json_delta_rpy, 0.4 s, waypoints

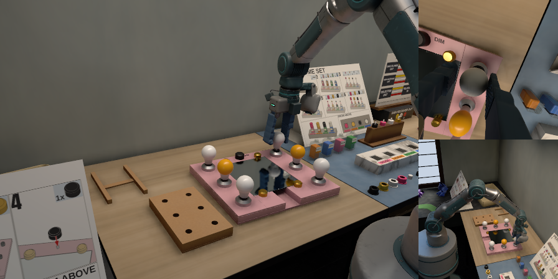R 641 -100 82, 0 1 -100, 9 -100 -1, 54. Base. Camera -196 572 514, 83 -40 -39, -42 -91 4

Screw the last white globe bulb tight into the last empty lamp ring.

{"arm": {"position": {"x": 10.4, "y": 1.2, "z": 0.9}, "rotation": {"roll": -0.2, "pitch": -0.4, "yaw": 25.0}}, "base": {"forward": -0.2, "left": -0.1, "turn_left": 0.0}}
